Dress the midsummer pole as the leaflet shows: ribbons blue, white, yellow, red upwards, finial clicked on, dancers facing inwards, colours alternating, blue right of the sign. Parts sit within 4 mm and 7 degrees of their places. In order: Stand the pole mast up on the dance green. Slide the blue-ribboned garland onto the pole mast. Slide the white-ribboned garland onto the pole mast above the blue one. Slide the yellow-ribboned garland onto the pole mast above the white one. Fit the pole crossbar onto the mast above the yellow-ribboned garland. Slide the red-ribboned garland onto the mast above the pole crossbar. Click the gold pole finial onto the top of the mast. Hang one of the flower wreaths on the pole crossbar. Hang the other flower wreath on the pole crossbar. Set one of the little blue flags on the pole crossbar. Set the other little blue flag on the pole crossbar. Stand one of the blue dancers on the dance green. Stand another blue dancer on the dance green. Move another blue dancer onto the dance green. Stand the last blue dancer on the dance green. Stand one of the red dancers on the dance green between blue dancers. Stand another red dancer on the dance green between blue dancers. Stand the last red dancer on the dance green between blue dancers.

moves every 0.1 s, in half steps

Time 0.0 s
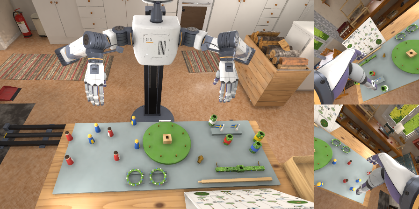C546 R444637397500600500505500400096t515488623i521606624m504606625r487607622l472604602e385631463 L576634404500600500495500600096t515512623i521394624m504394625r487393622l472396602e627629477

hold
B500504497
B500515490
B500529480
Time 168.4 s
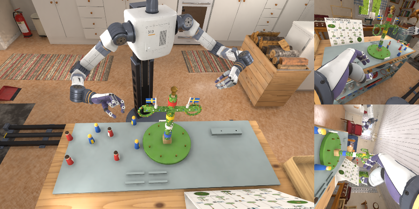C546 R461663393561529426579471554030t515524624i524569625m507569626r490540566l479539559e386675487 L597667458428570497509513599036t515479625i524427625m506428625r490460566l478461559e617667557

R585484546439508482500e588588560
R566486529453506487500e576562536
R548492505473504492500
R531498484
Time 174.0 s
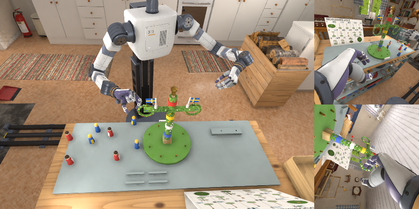C546 R473664397524508403593470521037t515521625i524573626m507573625r491540565l478540558e401689505 L597668458428570497509513599036t515479625i524427625m506428625r490460566l478461559e617667557

R405542485566518473500l501499502
R401544483570518469500
R401544479571518467500
R405544477571520467500
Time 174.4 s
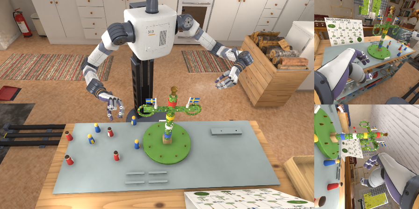C546 R452675394519550416584447488038t515520625i524573626m506573625r491540565l479539559e391680509 L597668458428570497509513599036t515479625i524427625m506428625r490460566l478461559e617667557

R412540476571520467500
R416538476571520465500
R420534474569522463500
R426530473569522463500
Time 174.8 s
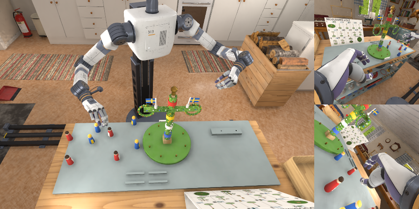C546 R434684390527580447564444448038t515520625i524573626m506573625r491540565l479539559e384674504 L597668458428570497509513599036t515479625i524427625m506428625r490460566l478461559e617667557

R432526473569522465500
R436524473569522465500
R438524473569522463500
R440524474569522463500
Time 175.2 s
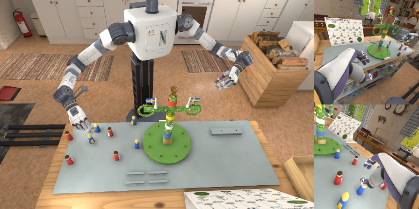C546 R421690385545588485541465416038t515520625i524573626m506573625r491540565l479539559e378666493 L597668458428570497509513599036t515479625i524427625m506428625r490460566l478461559e617667557

R442524476565520465500e480456440
R446526476563518466500
R457524481550516474500
R471522488535512482500
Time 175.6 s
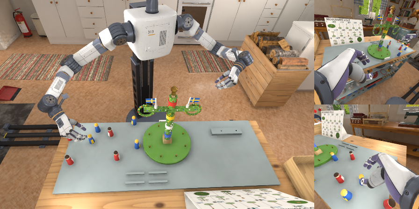C546 R412695382564576513525496403038t515520625i524573626m506573625r491540565l479539559e376659481 L597668458428570497509513599036t515479625i524427625m506428625r490460566l478461559e617667557

R490528495519506491500
R506532500
R510522503
hold
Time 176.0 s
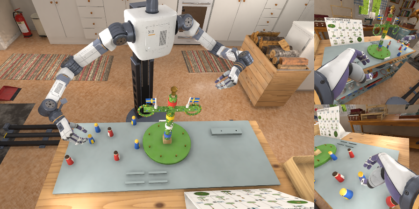C546 R412699382566573516523500403038t515520625i524573626m506573625r491540565l479539559e377660479 L597668458428570497509513599036t515479625i524427625m506428625r490460566l478461559e617667557

R500500500500500500500
hold
hold
R504510500
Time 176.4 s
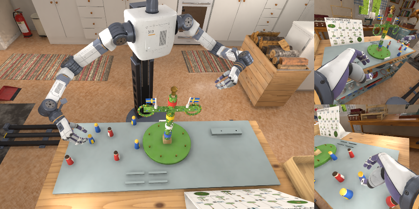C546 R412699382566573516523500403038t515520625i524573626m506573625r491540565l479539559e377660479 L597668458428570497509513599036t515479625i524427625m506428625r490460566l478461559e617667557

R508524503
R512536505
R514540505
R516536505500500502500
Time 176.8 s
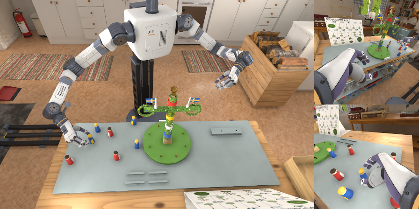C546 R415707383566573516523501403038t515520625i524573626m506573625r491540565l479539559e379663479 L597668458428570497509513599036t515479625i524427625m506428625r490460566l478461559e617667557

R516528503t500506500i500494500m500495500
R510514501
Rt500506500i500494500m500495500
Rt500505500i500493500m500495500
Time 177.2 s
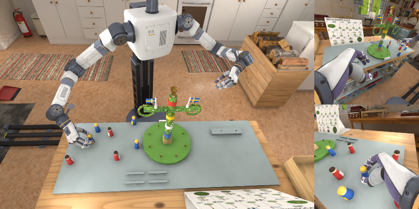C546 R417710383565574516523500403027t515526625i524567626m506568625r491540565l479539559e380665479 L597668458428570497509513599036t515479625i524427625m506428625r490460566l478461559e617667557

Rt500505500i500494500m500495500
Rt500505500i500493500m500495500
Rt500500499i500498499m500495500
Rt500502499i500497499m500499500
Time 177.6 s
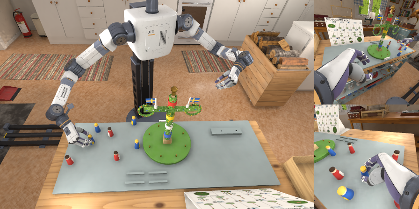C546 R417710383565574516523500403020t515527625i524562626m506563626r491540565l479539559e380665479 L597668458428570497509513599036t515479625i524427625m506428625r490460566l478461559e617667557

Rt500507498i499496498m500499499
Rt501513497i499494498m500498498r500500498l500500497
Rt501514497i499493498m500496498r500500497
Rm500495498
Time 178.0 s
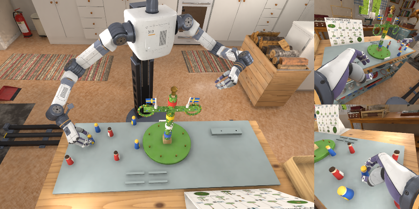C546 R417710383565574516523500403018t515530624i524562625m506564625r491540563l479539557e380665479 L597668458428570497509513599036t515479625i524427625m506428625r490460566l478461559e617667557

Rr500500497l501501498
R500496500t502511497r500500497l501501498
R500476500t502510497l501501498
R502456500m500496499r499500497l500500498e482476505
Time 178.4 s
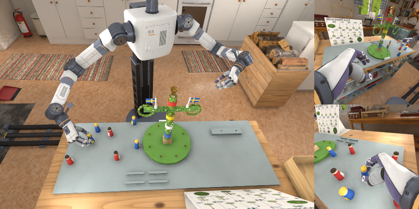C546 R417706383565574516523500403018t515530624i524562625m506563625r491540560l479540555e379664480 L597668458428570497509513599036t515479625i524427625m506428625r490460566l478461559e617667557

R512452503t501509498i499494499l500500498
R526460504500502500500m500497499r500501497l500500498
R552468508502506500500r500501498l500500498
R573472511502508500500t502509498l500501498
